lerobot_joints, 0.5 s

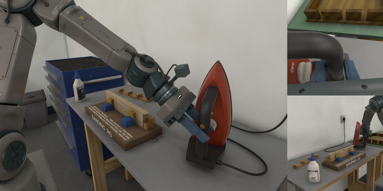R joints 129 -28 98 126 -31 11 -96, 496 -263 129, 34 -70 -63, -94 -32 -14, 29. Torso joints 400. Base. Camera 158 -468 364, 56 75 -34, 80 -60 -2
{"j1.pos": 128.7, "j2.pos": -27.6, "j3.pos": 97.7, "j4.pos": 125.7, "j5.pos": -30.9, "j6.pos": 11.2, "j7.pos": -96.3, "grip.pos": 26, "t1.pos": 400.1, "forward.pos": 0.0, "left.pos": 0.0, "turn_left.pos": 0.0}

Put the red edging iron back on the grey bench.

{"j1.pos": 130.3, "j2.pos": -31.9, "j3.pos": 98.4, "j4.pos": 128.3, "j5.pos": -28.7, "j6.pos": 4.2, "j7.pos": -92.6, "grip.pos": 0, "t1.pos": 400.4, "forward.pos": 0.0, "left.pos": 0.0, "turn_left.pos": 0.0}
